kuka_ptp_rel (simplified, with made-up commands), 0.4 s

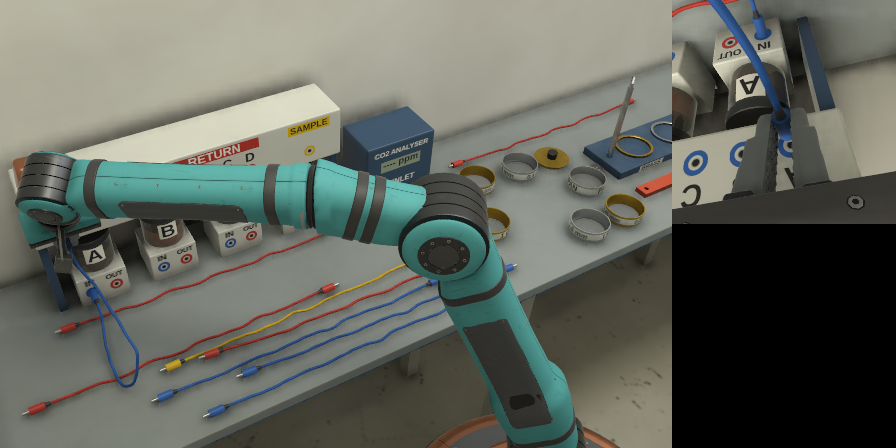R joints -63 20 73 -26 71 60, 535 722 208, 49 6 -87, -13 99 0, 12. Camera -466 633 1056, 69 -27 -67, -36 -93 1

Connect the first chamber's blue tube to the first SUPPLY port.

PTP_REL {A1 0.51, A2 0.32, A3 -0.41, A4 0.15, A5 -0.33, A6 -0.45}
GRIP(0.2)
